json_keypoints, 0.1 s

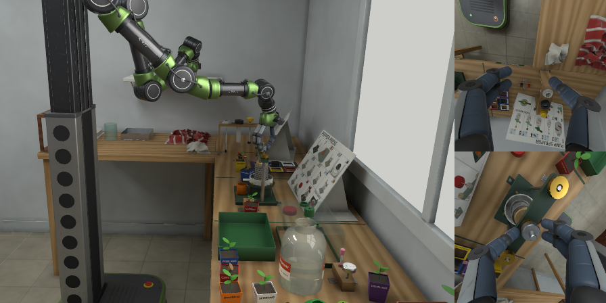R 670 -6 1030, -16 -15 -98, -73 -65 22, 35, tips 0 -26 145, 12 26 147, -12 26 147. L 335 542 1195, 0 0 -100, -3 100 0, 60, tips 0 39 145, 12 -38 147, -12 -38 146. Base. Camera 490 -1621 1451, 2 96 -27, 100 -1 3
{"right": {"points": [689.7, 11.6, 1146.7, 689.9, 11.5, 1023.7, 650.1, -24.0, 1035.8], "thumb": [0.0, -26.0, 144.9], "index": [11.5, 25.6, 146.9], "middle": [-11.5, 25.9, 146.5]}, "left": {"points": [334.8, 541.6, 1314.9, 334.2, 581.7, 1194.9, 336.6, 501.6, 1194.9], "thumb": [0.0, 39.4, 145.5], "index": [11.5, -37.5, 146.8], "middle": [-11.5, -38.0, 146.3]}, "base": [0.0, 0.0, 0.000]}

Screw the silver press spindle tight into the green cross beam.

{"right": {"points": [674.1, 21.2, 1150.8, 674.5, 22.3, 1027.5, 662.9, -32.0, 1040.1], "thumb": [0.0, -26.9, 144.9], "index": [11.5, 26.9, 146.8], "middle": [-11.5, 27.0, 146.4]}, "left": {"points": [334.8, 541.7, 1314.7, 334.2, 582.0, 1194.7, 336.6, 501.5, 1194.7], "index": [11.5, -37.8, 146.4], "middle": [-11.5, -38.7, 146.2]}}
